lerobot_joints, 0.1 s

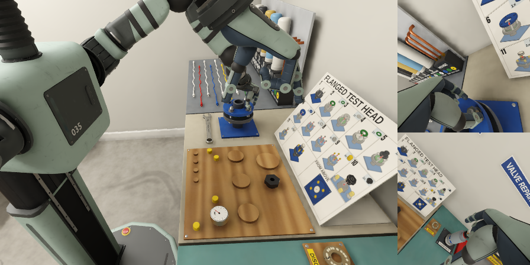R joints 150 21 65 95 71 -20 -18, 509 -105 427, -1 0 -100, 100 1 -1, 61, tips 13 -11 103, 13 89 104, 5 37 62, -9 34 56. L joints 127 20 1 94 31 3 26, 550 418 119, 1 -1 -100, -60 -80 0, 22, tips 18 -14 105, 12 -61 106, 6 -37 62, -8 -34 56. Torso joints 739. Base. Camera 464 -389 573, -14 79 -59, 99 13 -6
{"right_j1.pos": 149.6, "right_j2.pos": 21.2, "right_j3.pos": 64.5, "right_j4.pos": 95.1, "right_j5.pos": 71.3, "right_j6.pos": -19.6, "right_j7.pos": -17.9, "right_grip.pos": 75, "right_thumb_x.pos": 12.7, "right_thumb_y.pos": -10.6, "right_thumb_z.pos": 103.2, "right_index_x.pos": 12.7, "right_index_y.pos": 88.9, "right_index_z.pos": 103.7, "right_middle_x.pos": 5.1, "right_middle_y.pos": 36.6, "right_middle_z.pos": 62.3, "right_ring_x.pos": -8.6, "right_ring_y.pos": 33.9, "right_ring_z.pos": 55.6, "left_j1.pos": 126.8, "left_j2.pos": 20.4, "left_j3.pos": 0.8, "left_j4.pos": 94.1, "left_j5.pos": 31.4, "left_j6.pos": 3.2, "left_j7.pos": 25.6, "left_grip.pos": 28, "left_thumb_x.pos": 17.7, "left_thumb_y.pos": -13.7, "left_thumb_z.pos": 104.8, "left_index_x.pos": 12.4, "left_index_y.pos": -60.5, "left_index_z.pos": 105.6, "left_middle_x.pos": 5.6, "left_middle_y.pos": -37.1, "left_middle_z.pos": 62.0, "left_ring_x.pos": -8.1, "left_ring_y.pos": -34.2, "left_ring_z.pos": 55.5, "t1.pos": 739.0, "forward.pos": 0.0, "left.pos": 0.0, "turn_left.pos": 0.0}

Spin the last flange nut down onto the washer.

{"right_j1.pos": 149.6, "right_j2.pos": 21.1, "right_j3.pos": 64.5, "right_j4.pos": 95.0, "right_j5.pos": 71.3, "right_j6.pos": -19.7, "right_j7.pos": -18.0, "right_grip.pos": 75, "right_thumb_x.pos": 12.7, "right_thumb_y.pos": -10.6, "right_thumb_z.pos": 103.3, "right_index_x.pos": 12.8, "right_index_y.pos": 88.0, "right_index_z.pos": 104.2, "right_middle_x.pos": 5.0, "right_middle_y.pos": 36.7, "right_middle_z.pos": 62.3, "right_ring_x.pos": -8.3, "right_ring_y.pos": 33.6, "right_ring_z.pos": 55.9, "left_j1.pos": 129.2, "left_j2.pos": 21.8, "left_j3.pos": -0.1, "left_j4.pos": 99.3, "left_j5.pos": 31.9, "left_j6.pos": 6.4, "left_j7.pos": 25.8, "left_grip.pos": 22, "left_thumb_x.pos": 12.1, "left_thumb_y.pos": -17.9, "left_thumb_z.pos": 104.8, "left_index_x.pos": 12.5, "left_index_y.pos": -60.3, "left_index_z.pos": 105.5, "left_middle_x.pos": 5.6, "left_middle_y.pos": -37.2, "left_middle_z.pos": 61.6, "left_ring_x.pos": -7.9, "left_ring_y.pos": -34.0, "left_ring_z.pos": 54.9, "t1.pos": 738.7, "forward.pos": 0.0, "left.pos": 0.0, "turn_left.pos": 0.0}
